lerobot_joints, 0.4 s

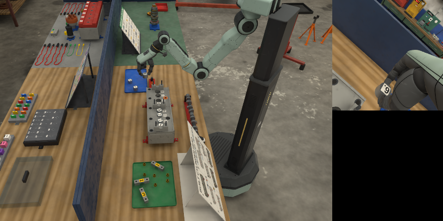R joints -38 28 112 7 -103 -8, 523 395 240, 1 0 -100, 65 76 1, 16, tips 20 31 148, 22 78 150, 8 54 76, -14 52 68. Torso joints 677. Base. Camera -453 1496 1247, 44 -60 -67, -80 -60 2
{"j1.pos": -37.5, "j2.pos": 28.2, "j3.pos": 112.1, "j4.pos": 7.0, "j5.pos": -103.3, "j6.pos": -7.9, "grip.pos": 14, "thumb_x.pos": 19.7, "thumb_y.pos": 31.3, "thumb_z.pos": 148.4, "index_x.pos": 21.6, "index_y.pos": 78.3, "index_z.pos": 150.0, "middle_x.pos": 8.4, "middle_y.pos": 54.1, "middle_z.pos": 76.1, "ring_x.pos": -13.6, "ring_y.pos": 51.8, "ring_z.pos": 67.9, "t1.pos": 677.0, "forward.pos": 0.0, "left.pos": 0.0, "turn_left.pos": 0.0}

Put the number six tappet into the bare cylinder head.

{"j1.pos": -49.7, "j2.pos": 25.4, "j3.pos": 121.5, "j4.pos": -0.2, "j5.pos": -109.9, "j6.pos": 0.1, "grip.pos": 0, "thumb_x.pos": 21.8, "thumb_y.pos": 53.3, "thumb_z.pos": 142.4, "index_x.pos": 24.5, "index_y.pos": 56.9, "index_z.pos": 142.7, "middle_x.pos": 8.4, "middle_y.pos": 53.7, "middle_z.pos": 76.3, "ring_x.pos": -13.6, "ring_y.pos": 51.8, "ring_z.pos": 67.9, "t1.pos": 677.0, "forward.pos": 0.2, "left.pos": 0.0, "turn_left.pos": 0.0}
